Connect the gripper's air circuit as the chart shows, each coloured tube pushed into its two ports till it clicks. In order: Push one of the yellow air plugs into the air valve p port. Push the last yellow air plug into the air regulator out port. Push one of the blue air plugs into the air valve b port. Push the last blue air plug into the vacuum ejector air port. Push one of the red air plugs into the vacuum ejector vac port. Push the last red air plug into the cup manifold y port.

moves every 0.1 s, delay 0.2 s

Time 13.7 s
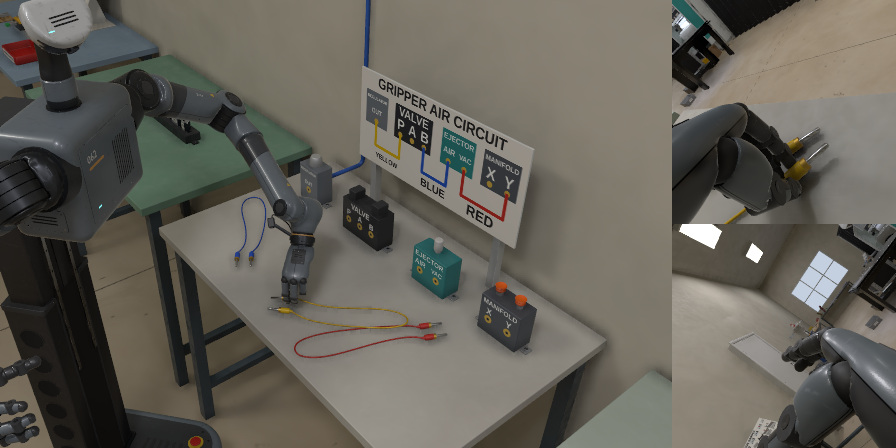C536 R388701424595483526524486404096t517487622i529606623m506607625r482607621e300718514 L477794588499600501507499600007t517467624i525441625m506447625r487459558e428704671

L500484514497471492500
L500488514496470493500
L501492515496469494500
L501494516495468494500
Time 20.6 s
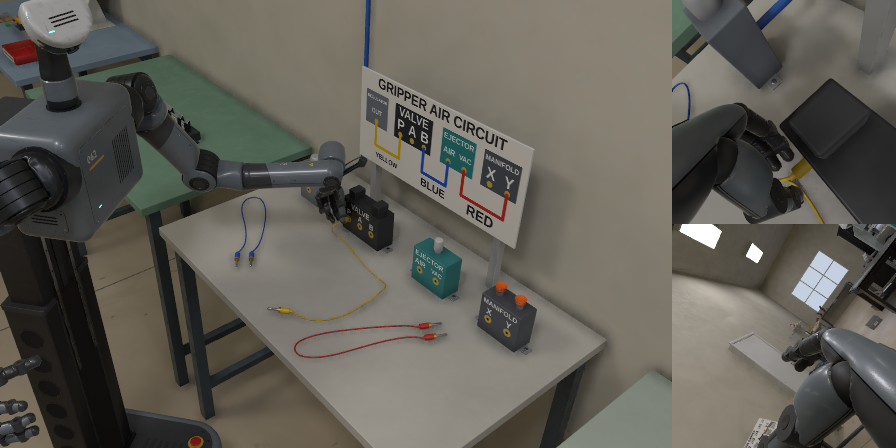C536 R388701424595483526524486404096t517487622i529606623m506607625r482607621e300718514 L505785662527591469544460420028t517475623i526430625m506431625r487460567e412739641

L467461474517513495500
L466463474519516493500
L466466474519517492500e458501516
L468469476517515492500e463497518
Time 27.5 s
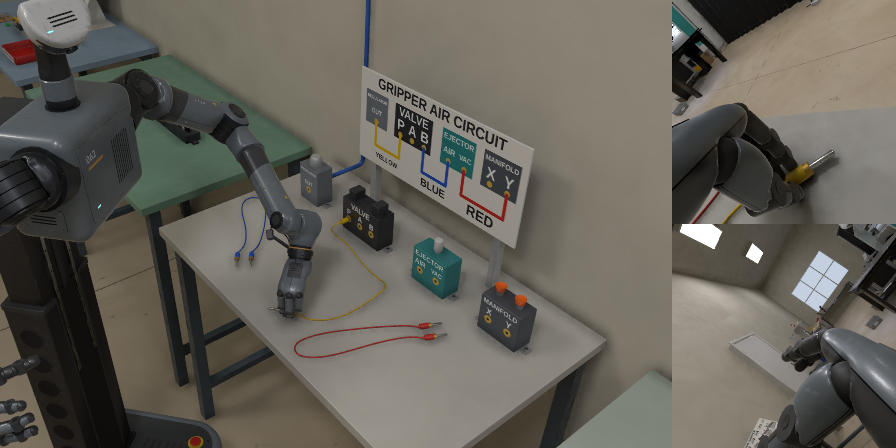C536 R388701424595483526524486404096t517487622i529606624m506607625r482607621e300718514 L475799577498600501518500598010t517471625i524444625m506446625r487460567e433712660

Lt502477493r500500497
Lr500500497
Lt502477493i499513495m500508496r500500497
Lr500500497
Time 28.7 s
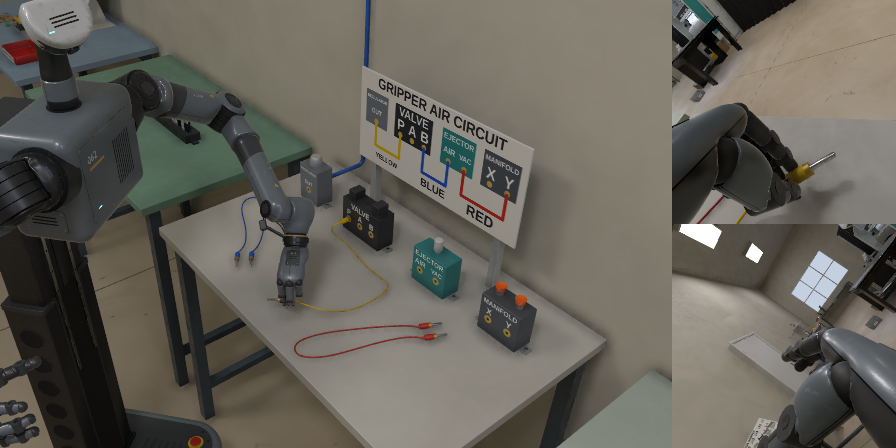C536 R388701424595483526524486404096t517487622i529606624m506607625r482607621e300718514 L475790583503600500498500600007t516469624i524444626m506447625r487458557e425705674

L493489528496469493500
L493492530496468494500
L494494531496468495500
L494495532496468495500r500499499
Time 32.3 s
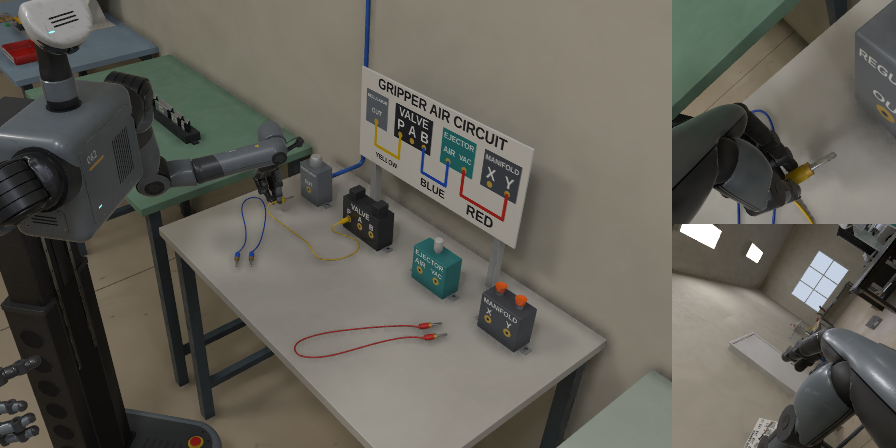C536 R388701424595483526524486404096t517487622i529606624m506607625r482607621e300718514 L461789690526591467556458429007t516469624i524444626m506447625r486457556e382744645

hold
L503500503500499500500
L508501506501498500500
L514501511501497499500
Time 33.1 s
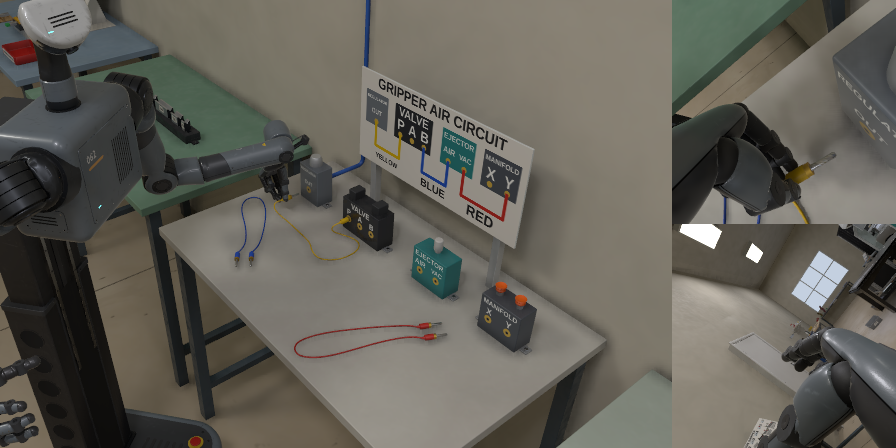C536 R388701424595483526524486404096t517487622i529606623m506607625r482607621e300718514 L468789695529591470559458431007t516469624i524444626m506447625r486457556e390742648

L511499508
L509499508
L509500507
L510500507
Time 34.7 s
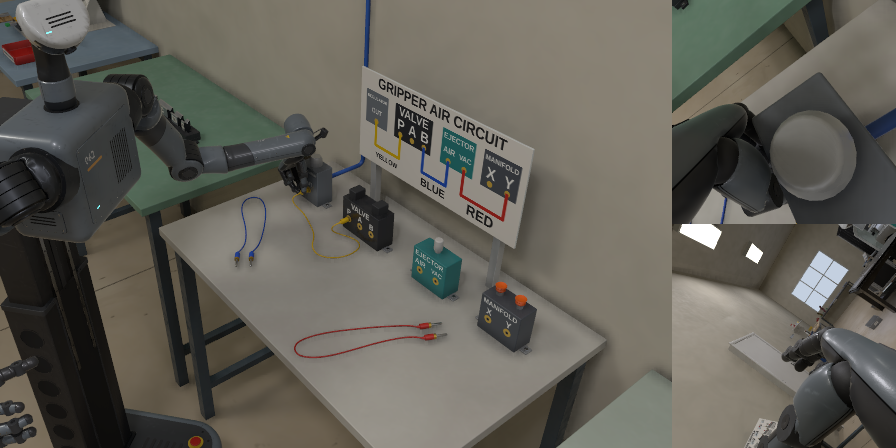C536 R387701423595482526524486404096t517487622i529606623m506607625r482607621e300718514 L479789705529591470561459432006t513468624i524445626m506448624r486457556e404737654

L504500501500500500500t505490497i500500499m500498499r500501505
L502500501t504502499i501491500m500488500r500503507
R503500501 L500500500t504506500i501489500m500485501r500501505
L496499498t503508501i501488500m500486501r500500506
L491495494t501506500i501494499m500494500r500500504
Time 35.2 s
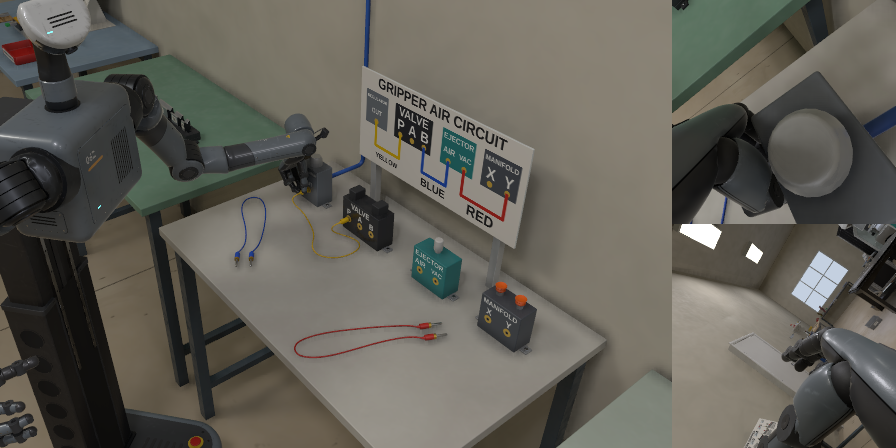C536 R388701424595483526524486404096t517487622i529606623m506607625r482607621e300718514 L480789705529591470561459432012t515468623i525439626m506440624r487459562e403737653

L483485486501502500500t500502500i500499499m500499500e478507495
L477478476503504499500m500501500e467510491
L474475467506510497500e457512486
L475476462509516495500e449510484
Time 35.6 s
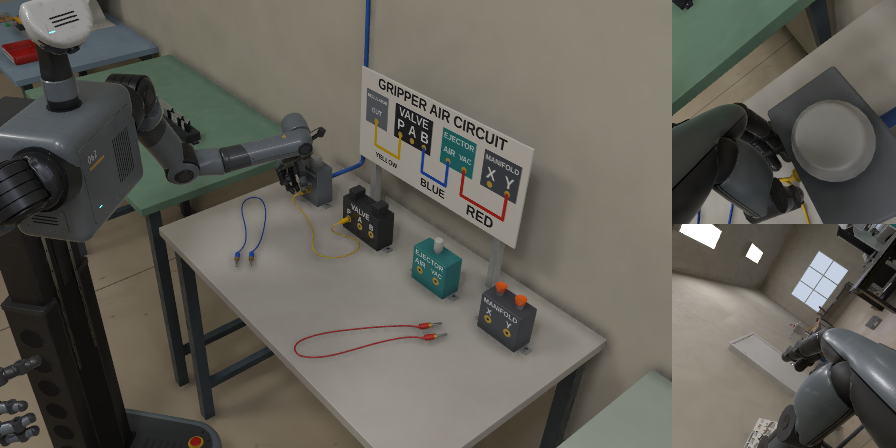C536 R388701424595483526524486404096t517487622i529606624m506607625r482607621e300718514 L475785701529591471559459430027t517475624i525431625m506431625r487459566e394740651

L478481462512522494500e445505487
L482488465515525494500e444498491
L485493467516527494500e445492495
L487495469516527495500e448487498
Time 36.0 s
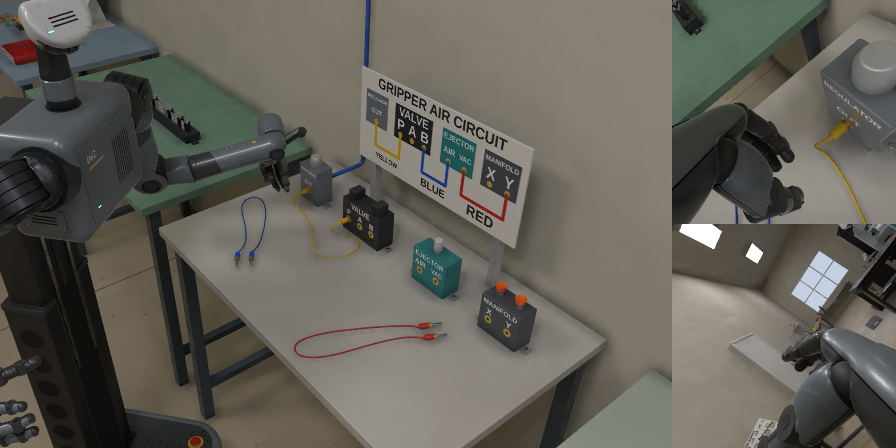C536 R388701424595483526524486404096t517487622i529606623m506607625r482607621e300718514 L465776685529593479536469412027t517475624i525432625m506432625r487459566e371743646

L488497471516527496500e452483502
L489498472516527496500e456479505
L489500471516528498500e461477509
L489501472515528499500e467475512
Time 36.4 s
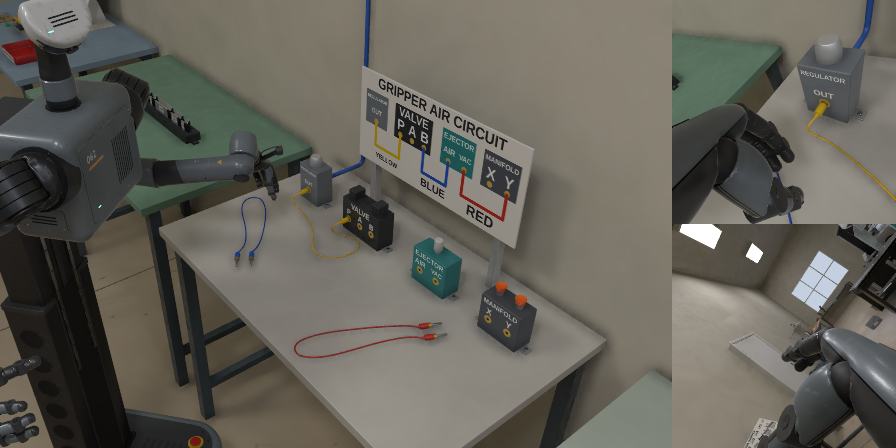C536 R388701424595483526524486404096t517487622i529606623m506607625r482607621e300718514 L459775673529595491496492400027t517475624i525432625m506432625r487459566e351735646

L490502473513528501500e473475515
L490504474512528502500e479474518
L491505474511529504500e485474522
L491506475509530506500e491474525
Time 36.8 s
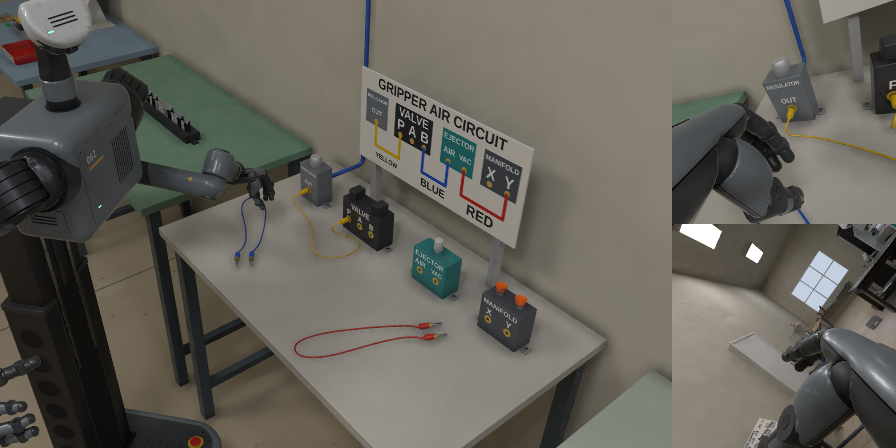C536 R388701424595483526524486404096t517487622i529606623m506607625r482607621e300718514 L454775661528596500456513411027t517475624i525432625m506432625r487459566e339725653

L492508476507530507500e497475528
L492509477505530508500e503475531
L493511478503530509500e510474534
L494513479501530509500
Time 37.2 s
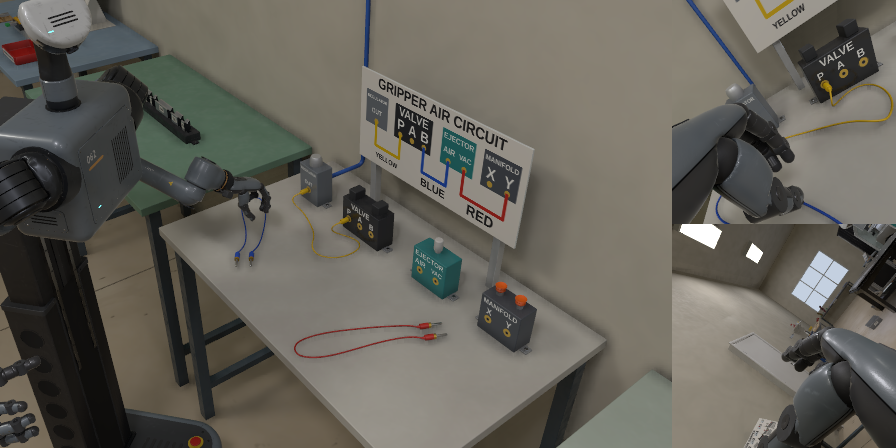C536 R388701424595483526524486404096t517487622i529606623m506607625r482607621e300719514 L449779649518598503417517446027t517475624i525432625m506432625r487459566e337714665

L494519480499529510500
L495523482498526509500
L497521488498519507500
L499516494499511504500
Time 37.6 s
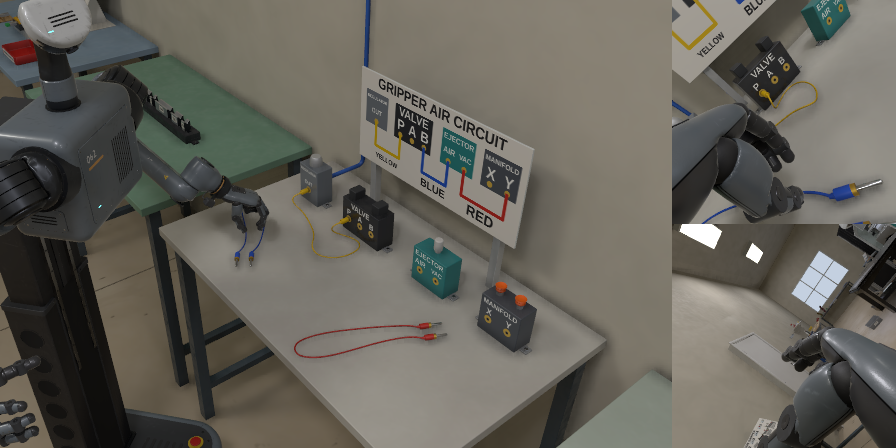C536 R388701424595483526524486404096t517487622i529606624m506607625r482607621e300718514 L446785641506600499402506481027t517475624i525432625m506432625r487459566e346706678

L500509497499505502500
hold
hold
hold
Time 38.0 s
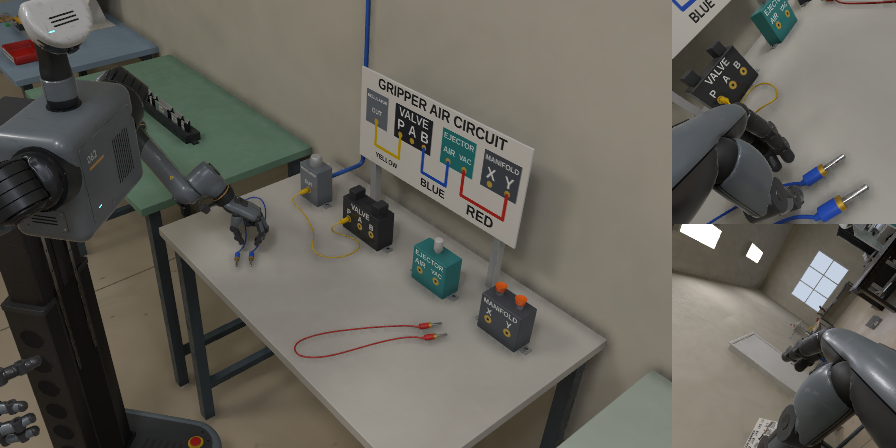C536 R388701424595483526524486404096t517487622i529606623m506607625r482607621e300718514 L445791638501600498400501496027t517475624i525432625m506432625r487459566e351705681

L503505499
L505512497
L505518496499500501500
L504520497e508514495
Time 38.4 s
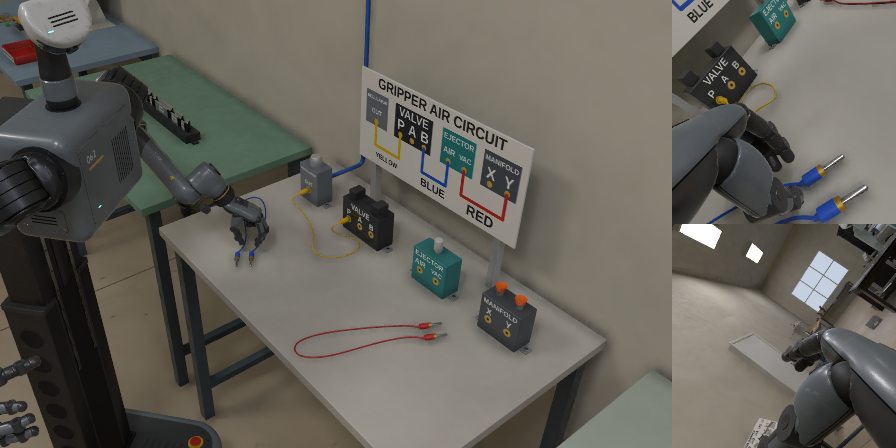C536 R388701424595483526524486404096t517487622i529606624m506607625r482607621e300718514 L446793637501600497400500496027t517475624i525432625m506432625r487459566e351707680

L502516498e505510496
L501509499
L500504500
hold
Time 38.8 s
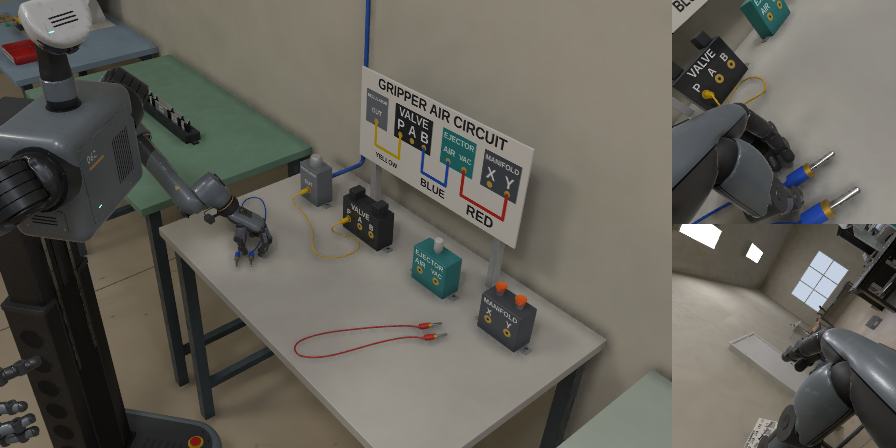C536 R388701424595483526524486404096t517487622i529606623m506607625r482607621e300718514 L447800636500600497400500496027t517475624i525432625m506432625r487459566e354712678

Lt500497500i500503500m500502500
Lt500495500i499506500m500505500
hold
Lt500494500i499506500m500505500
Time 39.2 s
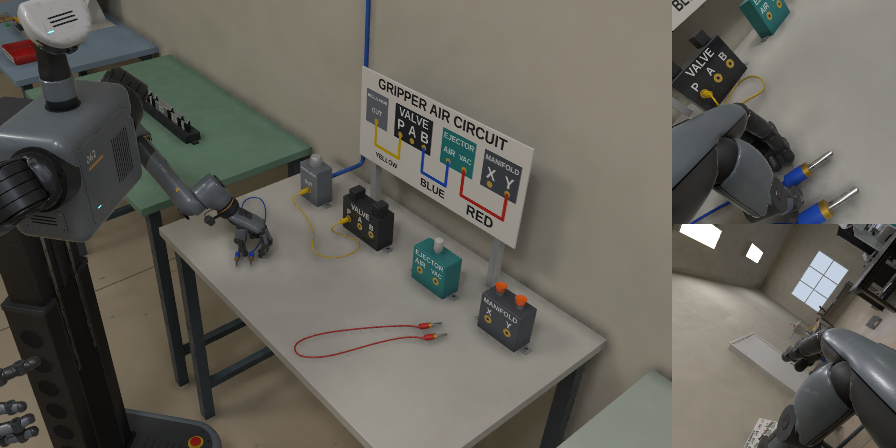C536 R388701424595483526524486404096t517487622i529606623m506607625r482607621e300718514 L447800636500600497400500496025t517474624i525434625m506433624r487459566e354712678

Lt500494500i499506500m500505500
Lt500493499i499506499m500505500
Lt500492499i499506499m500505500
Lt500497499i500501500m500505500
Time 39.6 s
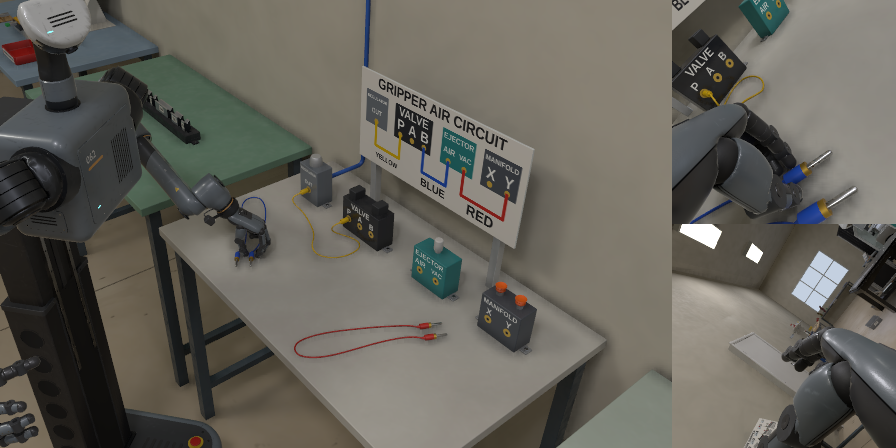C536 R388701424595483526524486404096t517487622i529606623m506607625r482607621e300718514 L447800636500600496400499496013t516471624i525442625m506441624r487459566e354711678

L500502501m500505500
Lm500505500
Lm500505500
Lm500506500
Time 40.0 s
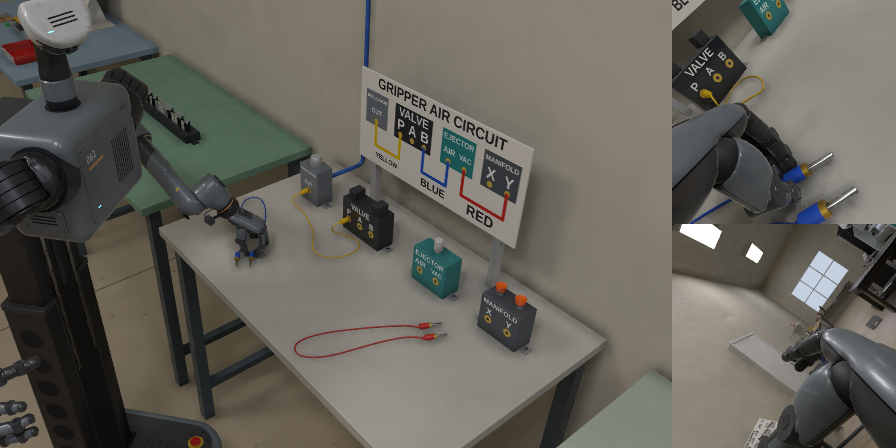C536 R388701424595483526524486404096t517487622i529606624m506607625r482607621e300718514 L447800636500600497400500496010t516470624i524442625m506445625r487459566e354711678

Li500502499m500501499
Lt501489497i500506498m500504497r500500499
Lt501482495i499509497m500507496r500500497
Lt502478493i499511496m500509495
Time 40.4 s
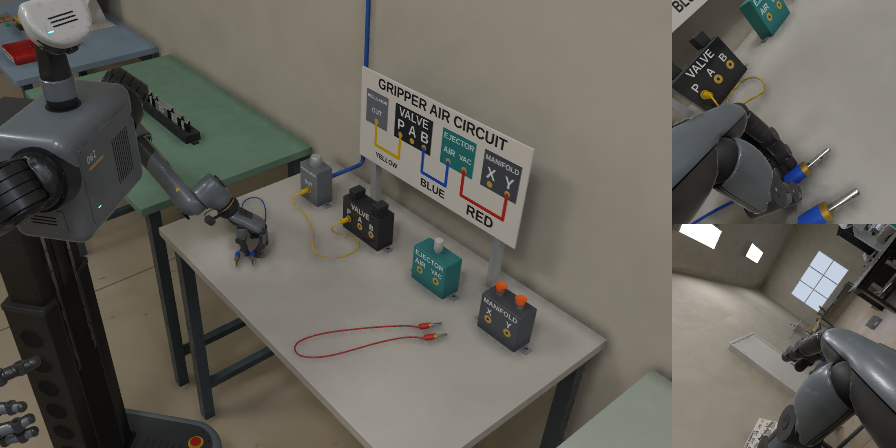C536 R388701424595483526524486404096t517487622i529606624m506607625r482607621e300718514 L447800636500600497400500496009t517470624i524443625m506447625r487459566e354712678

Lr500500497
Lr500500497
hold
Lr500500497
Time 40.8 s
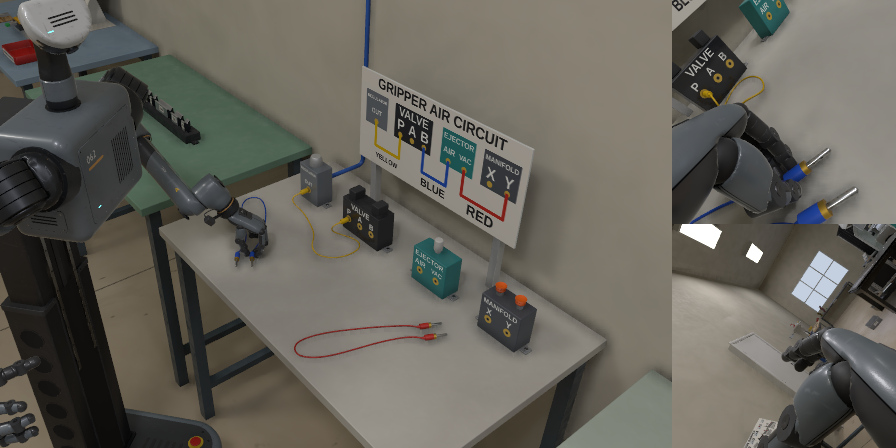C536 R388701424595483526524486404096t517487622i529606624m506607625r482607621e300718514 L447800636500600497400500496007t517469624i524443625m506447624r487459563e354712678

hold
L500501501r500499497
L500497501
L501490500501499499500
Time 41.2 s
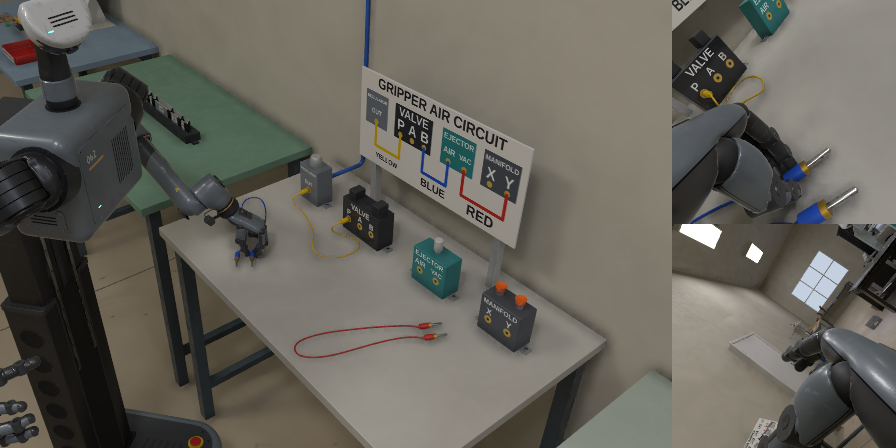C536 R388701424595483526524486404096t517487622i529606623m506607625r482607621e300718514 L447800636500600496400500496007t517469624i524443625m506447624r487459559e354712678

L505479500501494497500r500499499
L510470499500487496500
L516470497499480493500e489517481
L521475495499474491500e491531469
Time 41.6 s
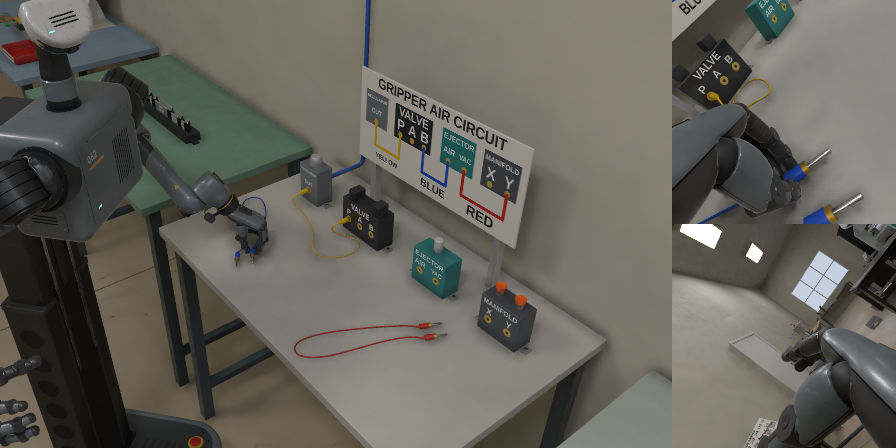C536 R388701424595483526524486404096t517487622i529606623m506607625r482607621e300718514 L449794636503600497401502490007t517469624i524443625m506447624r487458557e351712676

L525481495496471490500e497538461
L527486495493470490500e503539458
L527491496491470492500e510537458
L527493496489471493500e516534459
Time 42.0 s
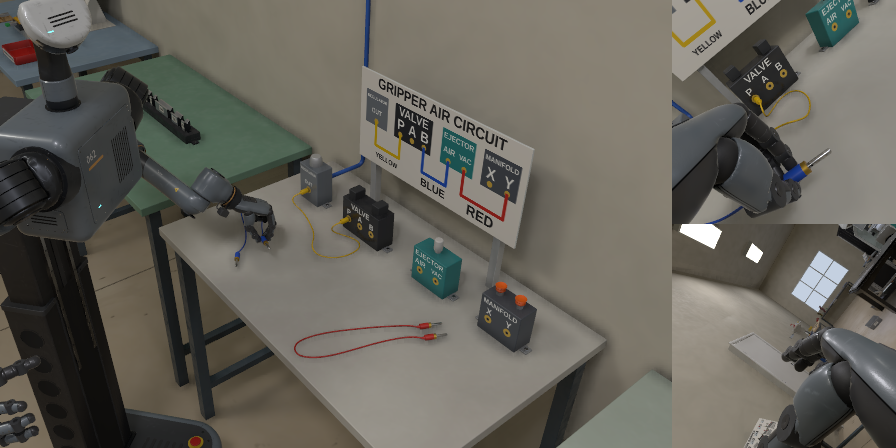C536 R388701424595483526524486404096t517487622i529606624m506607625r482607621e300718514 L460783634519598495416514447007t517469624i524443625m506447624r486458557e349726661

L527495496486472495500e522530460
L528497496484472497500e527527461
L528498497483472500500e534524465
L528499497483473502500e541519478
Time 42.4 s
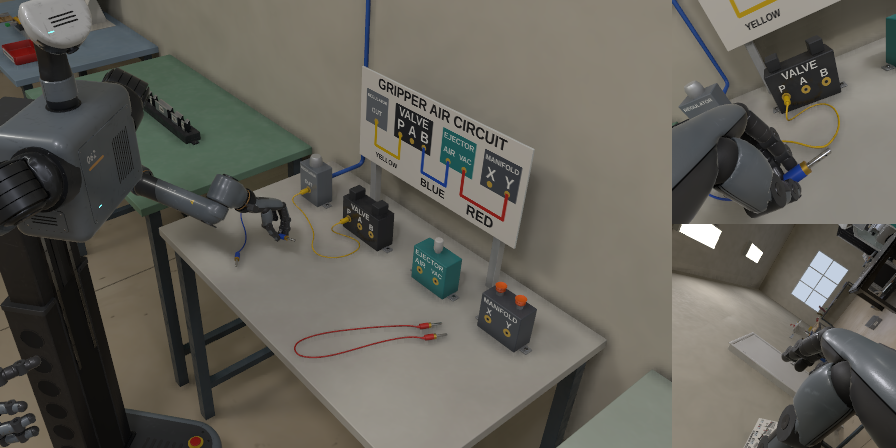C536 R388701424595483526524486404096t517487622i529606623m506607625r482607621e300718514 L472781632530594486447504415007t517469624i524443625m506447624r486458557e357739644

L528500497483474505500e547513489
L528502497483474507500e552508497
L528503498484475510500e556505494
L528503498486475512500e558501490
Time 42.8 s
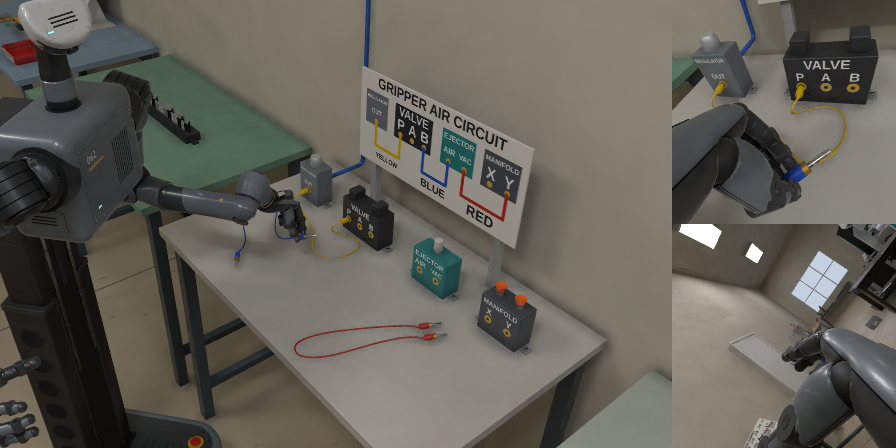C536 R388701424595483526524486404096t517487622i529606624m506607625r482607621e300718514 L483780630533591475480481404007t517469624i524443625m506447624r486458557e377746637

L529504498487474514500e559496487
L529507499488474514500e558491489
L530512500490475513500e554487491
L529515503493477510500e549485489
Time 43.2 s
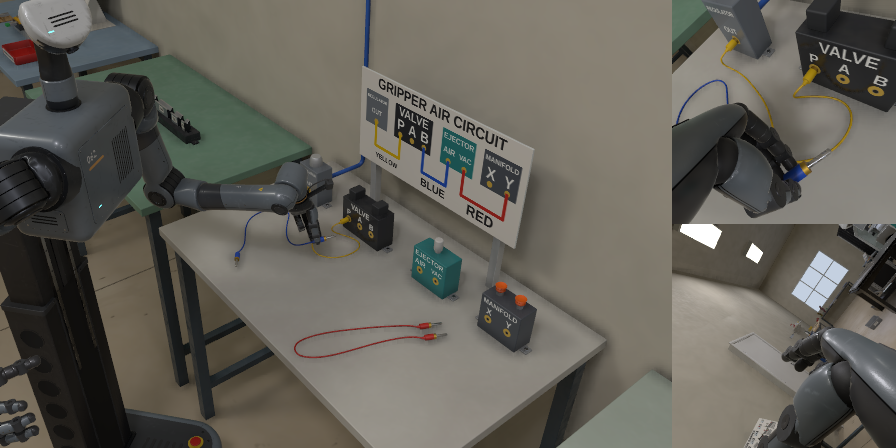C536 R388701424595483526524486404096t517487622i529606624m506607625r482607621e300718514 L495782630528591468523461411007t517469624i524443625m506447624r486458557e402744632

L523514503495483507500
L515511502497489504500
L507506502
hold
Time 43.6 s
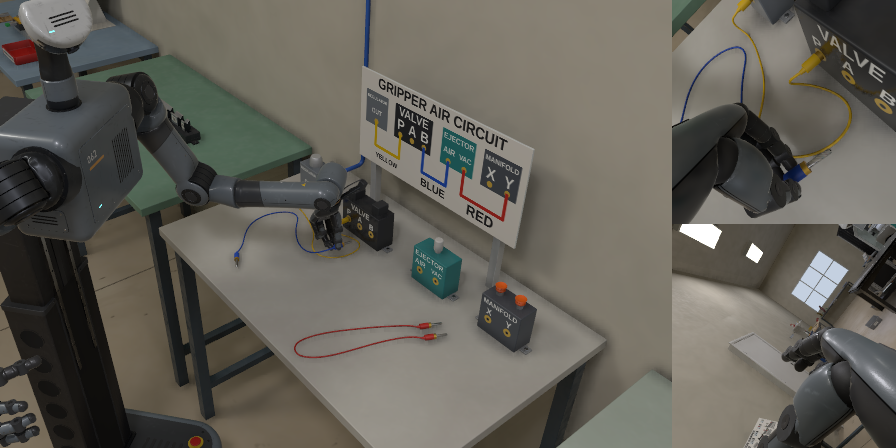C536 R389701424595483526524486404096t517487622i529606623m506607625r482607621e300718514 L507789630525591466555458428007t517469624i524443625m506447624r486458557e418739628

hold
hold
L503500503501500499500
L507501507502500498500
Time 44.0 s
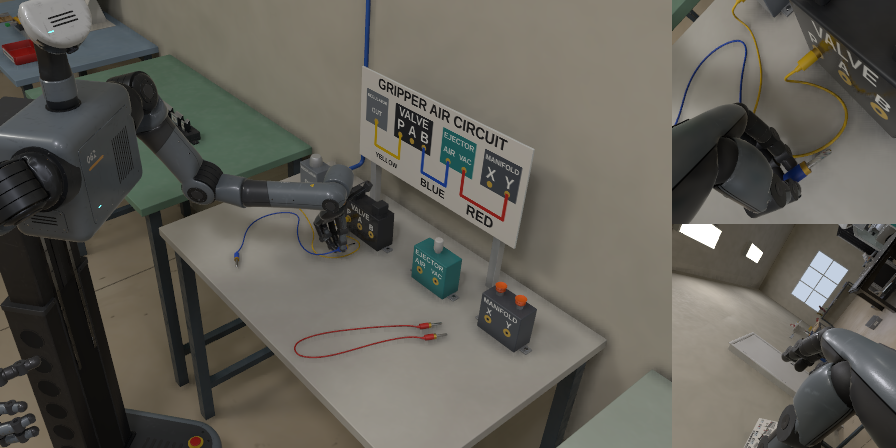C536 R388701424595483526524486404096t517487622i529606623m506607625r482607621e300718514 L507789631525591467556458428007t517469624i524443625m506447624r486458557e419738628

L513501513503500497500
L517500517503500496500
L518500517503500495500
L516501515502500496500
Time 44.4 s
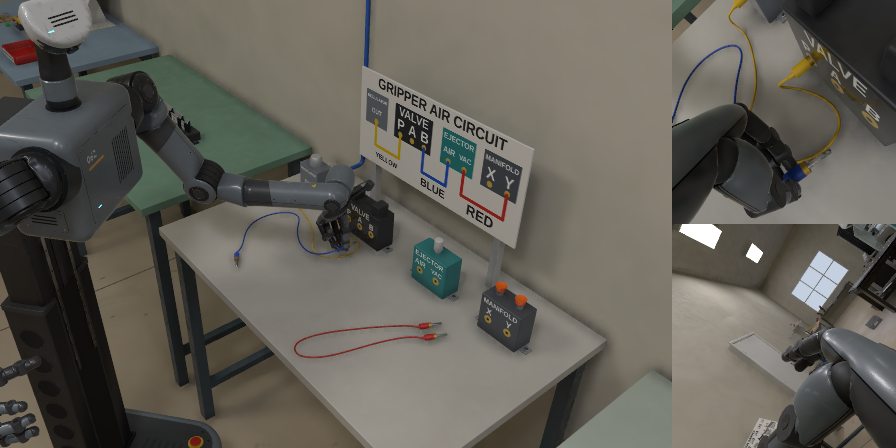C536 R388701424595483526524486404096t517487622i529606623m506607625r482607621e300718514 L512789635528591470555459427007t517469624i524443625m506447624r486458557e422736630

L514500512
L511499509
L510499507
L509499507501500500500
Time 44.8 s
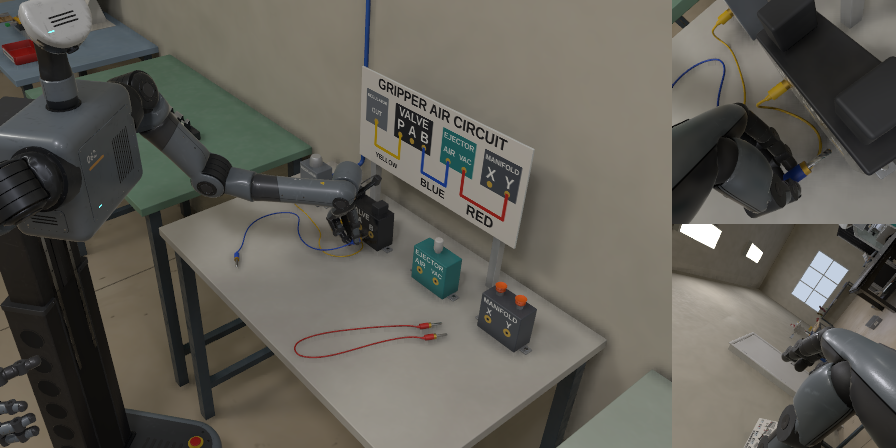C536 R388701424595483526524486404096t517487622i529606623m506607625r482607621e300718514 L519790641532590471553458426007t517469624i524443625m506447624r486458557e426733631

L509499507
L509499507
L510499507
L510499508
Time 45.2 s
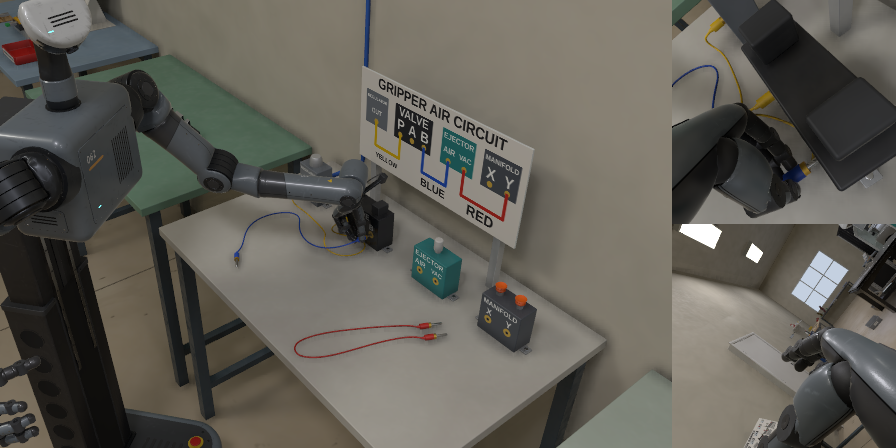C536 R388701424595483526524486404096t517487622i529606623m506607625r482607621e300718514 L522789644532591472553459426007t516469624i524443625m506447624r486458557e430730631

L511499509
L512499509
L510500507
L508500506
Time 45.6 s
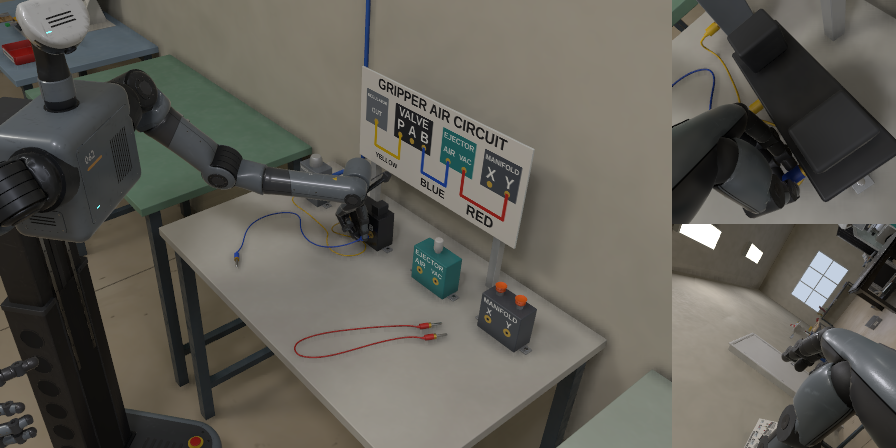C536 R388701423595482526524486404096t517487622i529606623m506607625r482607621e300718514 L524789645531591472553459426007t515468624i524443625m506447624r486458557e434728631

hold
hold
hold
L505500504t504480494m500509496
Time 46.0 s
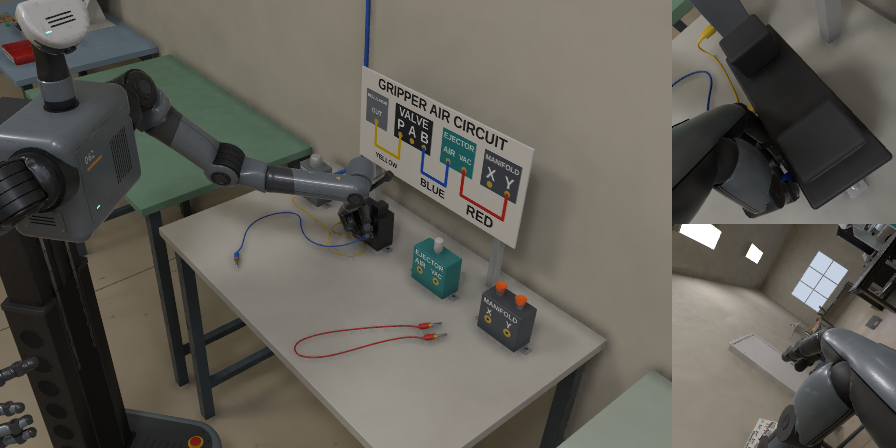C536 R387701423595482526524486404096t517487622i529606623m506607625r482607621e300718514 L525790646531591472553459426007t515469624i524443625m506447624r486458557e434727631

L503500502t503486496i500505498m500503498r500500502
L502500501t502497499i500496500m500493500r500501505
L500500500t502505500i501489500m500488500r500501505
L497499499500500500500t502507500i501490500m500487500r500501506
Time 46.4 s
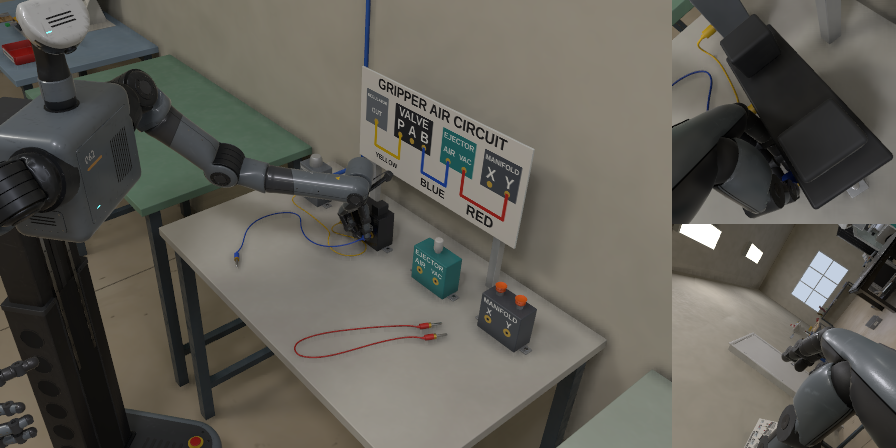C536 R388701423595483526524486404096t517487622i529606624m506607625r482607621e300718514 L525790646532591472553458426008t515469624i524442625m506447624r487458558e434728631

L492496496t501507500m500489500r500501505
L485486489t500503500m500495500r500501504
R498500500 L477476483502502499500
L470467481506506499500t500499500e468521504
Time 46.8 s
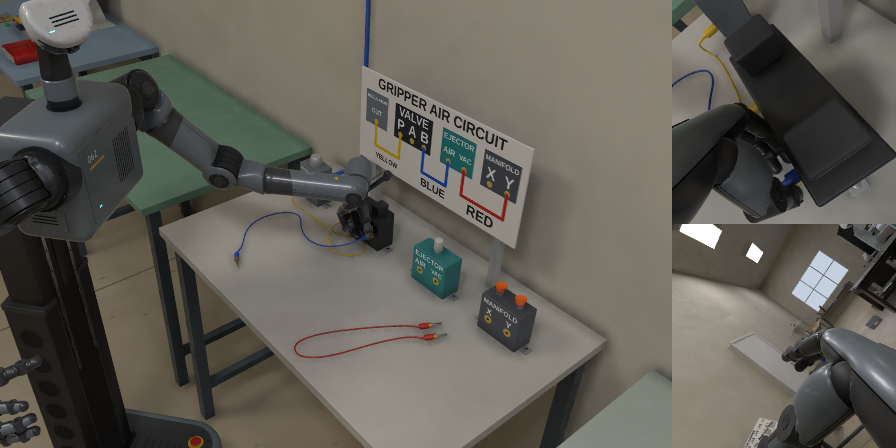C536 R389701424595483526524486404096t517487622i529606624m506607625r482607621e300718514 L523788645532591472553459426027t517475623i525432625m506432624r487459566e429731631

L464461482510509498500e465519508
L461460486515513495500i500501500
L459462489517517494500
R500500500 L457464492517517493500
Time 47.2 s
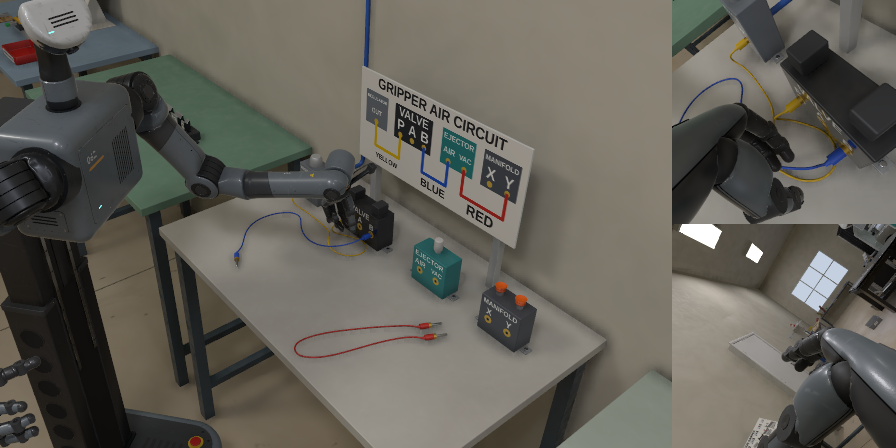C536 R388701424595483526524486404096t517487622i529606623m506607625r482607621e300718514 L510773637533592479543466417027t517475623i525431625m506431624r487460567e414740634

L459467493515514493500
L469476494510510495500e473502518
L480485496505506497500e484500513
L491493498502503499500
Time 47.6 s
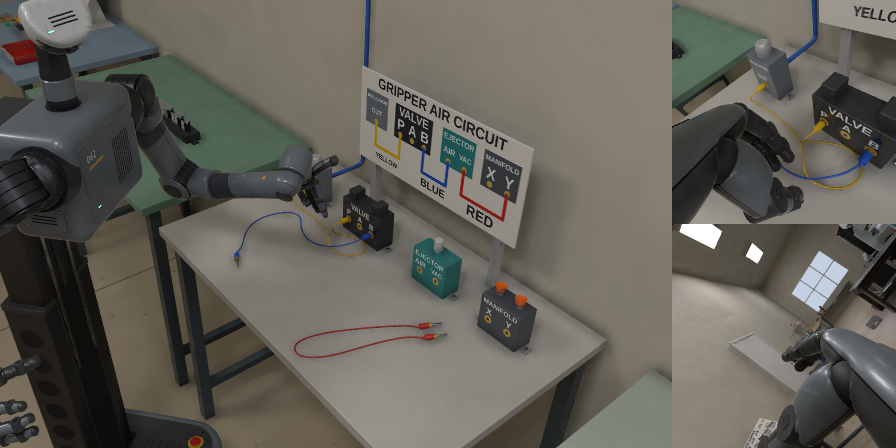C536 R388701424595483526524486404096t517487622i529606624m506607625r482607621e300718514 L492759634540591493520484403026t517474623i525432625m506431624r487460567e398743643

hold
R501500500 L500500500
hold
B501500499
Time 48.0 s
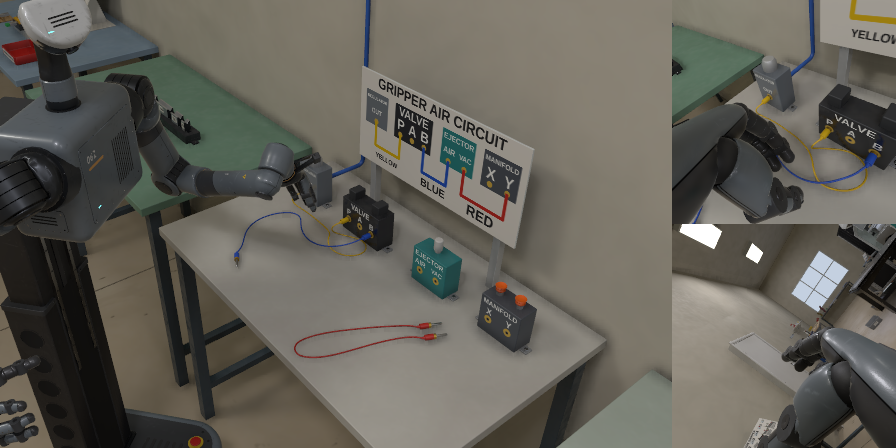C536 R388701424595483526524486404096t517487622i529606624m506607625r482607621e300718514 L489756633541591494516487402026t517474623i525432625m506431624r487460567e396743644

B509500496
B523500491
B538499484
B549499479
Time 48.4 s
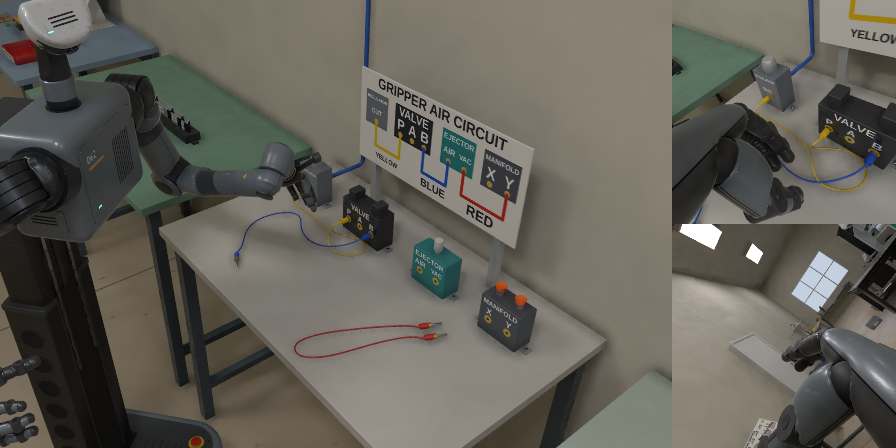C536 R389701423595482525523486404096t517487622i529606624m506607625r482607621e303718514 L492755632542591494515486402026t517474623i525432625m506431624r487460567e401743643

B554499477
B553499479
B546499480
B534499486
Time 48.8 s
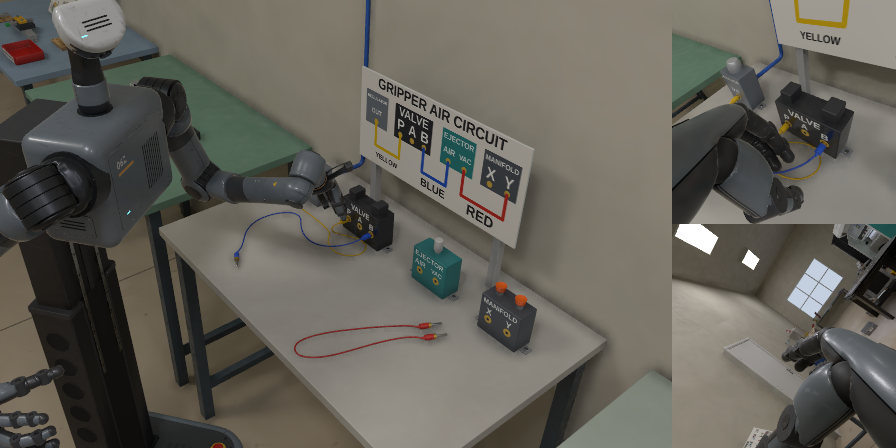C536 R403701416597483520517486402096t517487622i529606624m506607625r482607621e321718512 L516756619540591492510487401026t517474623i525432625m506431624r487460567e427743635

B518500494
B505500502
B499500509
B499500516
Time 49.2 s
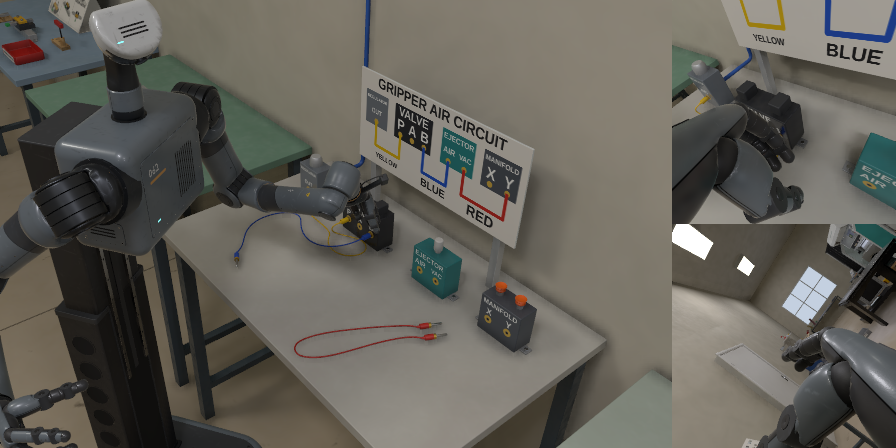C536 R409702411597483516514486402096t517487622i529606623m506607625r482607621e329718511 L530756610540591490506487401026t517474623i525432625m506431624r487460567e438743631

B500500524
R504501499 B500500531
L502501500 B500500537
R501499501 B500500543
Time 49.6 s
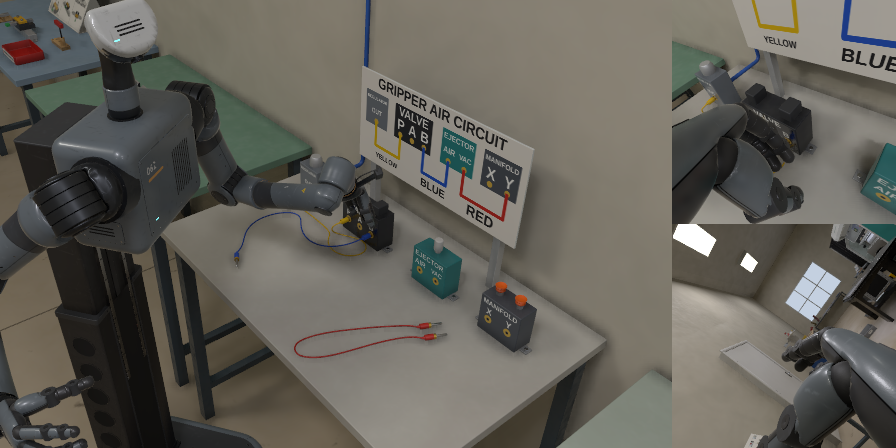C536 R415701413596483521519486403096t517487622i529606624m506607625r482607621e332718507 L526756618541591492511487402026t517474623i525432625m506431624r487460567e433743634

L498499502 B500500549
R499499501 B500500555
R501500500 B500500561
L501501500 B500500566
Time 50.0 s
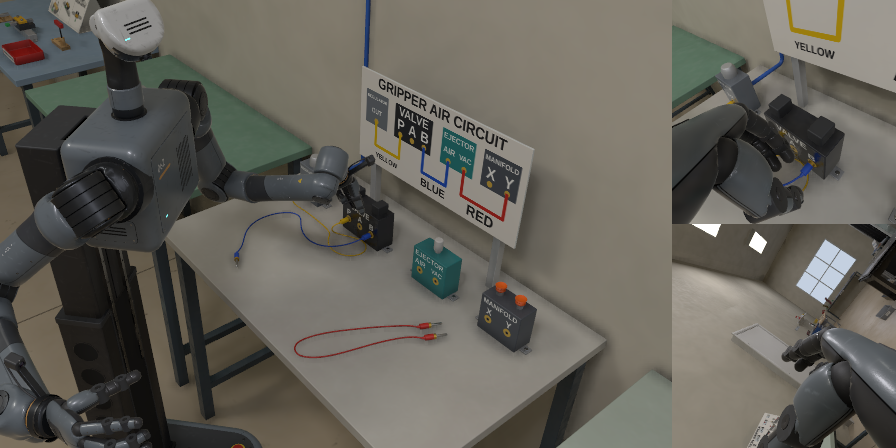C536 R435701418592483534532486406096t517487622i529606624m506607625r482607621e340718500 L517756636541591498524487404026t517474623i525432625m506431624r487460567e422743639

B500500570
R500500501 B500500574
B500500578
L499500501 B500500581
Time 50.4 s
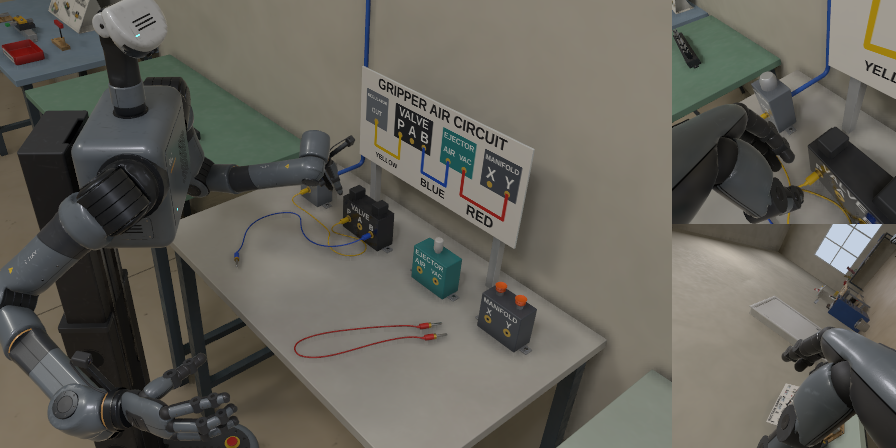C536 R467701433582483554552486416096t517487622i529606623m506607625r482607621e354719491 L497756663541591507546487412026t517474623i525432625m506431624r487460567e406743645

B500500583
B500500585
B500500585
B500500586
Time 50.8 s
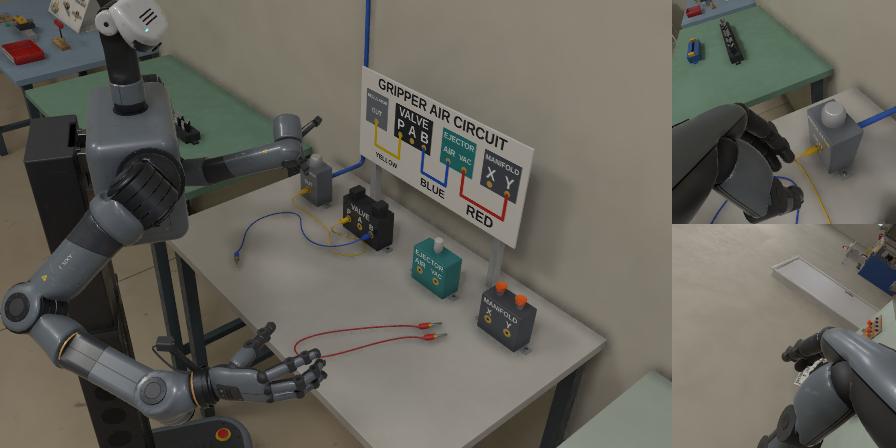C536 R493701452569483570569486429096t517487622i529606623m506607625r482607621e373719485 L472756684538591516563487424026t517474623i525432625m506431624r487460567e384743646

L499499500500499500500 B500500586
B500500584
L500500500 B500500582
B500500579
